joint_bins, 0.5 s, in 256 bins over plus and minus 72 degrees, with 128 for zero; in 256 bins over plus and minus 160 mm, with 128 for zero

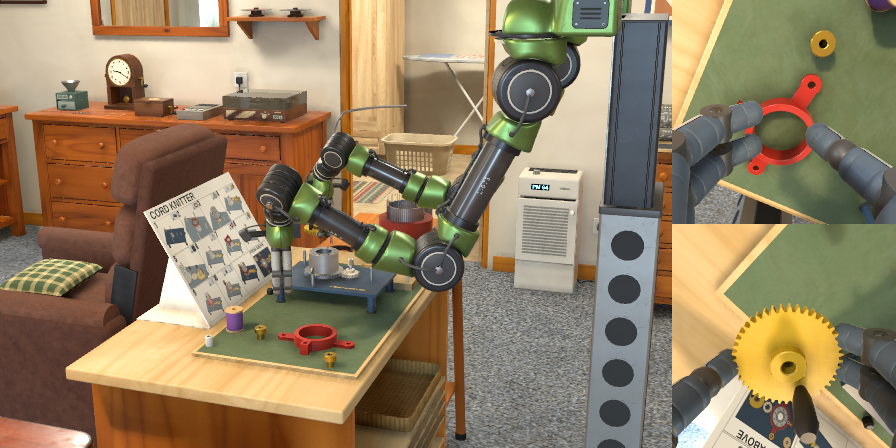R joints -6 24 89 -27 -78 -137, 677 -207 123, 10 2 -99, -79 62 -7, 56, tips 0 -36 145, 12 38 147, -12 38 147. L joints 16 19 103 42 -109 117, 564 289 147, 0 0 -100, 42 -91 0, 27, tips 0 23 145, 12 -22 147, -12 -21 146. Torso joints 664. Base. Camera -161 1936 795, 33 -90 -28, -94 -34 -1

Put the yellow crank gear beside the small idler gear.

116 112 146 112 98 227 84 128 128 128 128 128 128 128 128 128 128 128 127 128 128 128 56 128 128 128 128 128 128 128 128 128 128 128 128 128
